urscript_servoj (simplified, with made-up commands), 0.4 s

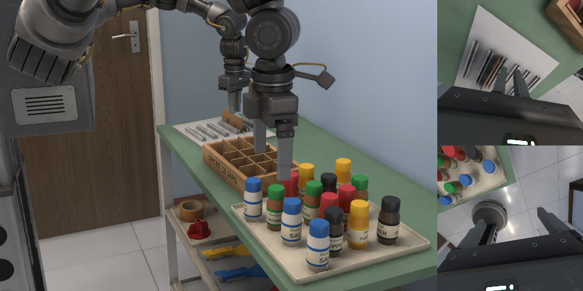R joints -30 132 21 122 -57 22 147, 419 -427 1052, 0 0 -100, 0 -100 0, 110. L joints 101 39 -126 83 -62 12 -102, 572 386 884, 0 -1 -100, -83 -56 1, 16. Torso joints 742. Base. Camera 167 -1150 1375, 21 91 -36, 97 -23 -2
right: servoj([-0.5261, 2.3038, 0.3681, 2.1243, -0.9948, 0.3760, 2.5668])
right: rq_move(0)
left: servoj([1.7604, 0.6855, -2.1934, 1.4444, -1.0853, 0.2128, -1.7889])
left: rq_move(217)
set_torso([0.742])
set_base([0.000, 0.000, 0.0000])

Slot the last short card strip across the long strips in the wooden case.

right: servoj([-0.5242, 2.3042, 0.3679, 2.1231, -0.9963, 0.3789, 2.5656])
left: servoj([1.7438, 0.7435, -2.1949, 1.2921, -1.1134, 0.2572, -2.2687])
set_torso([0.740])
set_base([0.000, 0.000, 0.0001])
